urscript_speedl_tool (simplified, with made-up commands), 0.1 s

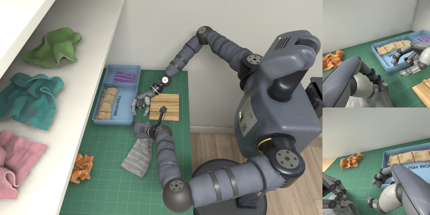R -110 957 732, -13 58 -80, -98 3 18, 31, tips 15 24 124, 24 70 125, 6 70 125, -9 40 66, -21 39 59. L -89 949 643, 0 84 54, 98 9 -15, 0, tips 15 -36 126, 24 -50 126, 7 -51 127, -10 -43 56, -22 -42 51. Base. Camera 1840, 0 78 63, 100 0 0

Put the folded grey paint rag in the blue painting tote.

right: speedl(in_tool([-0.010, -0.071, 0.054, -0.07, 0.36, 0.26]), a=5)
right: rq_move(169)
right: set_thumb([0.000, 0.000, 0.000])
right: set_index([0.000, 0.000, 0.000])
right: set_middle([0.000, 0.000, 0.000])
right: set_ring([0.000, 0.000, 0.000])
right: set_little([0.000, 0.000, 0.000])
left: speedl(in_tool([0.000, 0.000, 0.000, 0.00, 0.00, 0.00]), a=5)
left: rq_move(255)
left: set_thumb([0.000, 0.000, 0.000])
left: set_index([0.000, 0.000, 0.000])
left: set_middle([0.000, 0.000, 0.000])
left: set_ring([0.000, 0.000, 0.000])
left: set_little([0.000, 0.000, 0.000])
set_base([0.000, 0.000, 0.00])
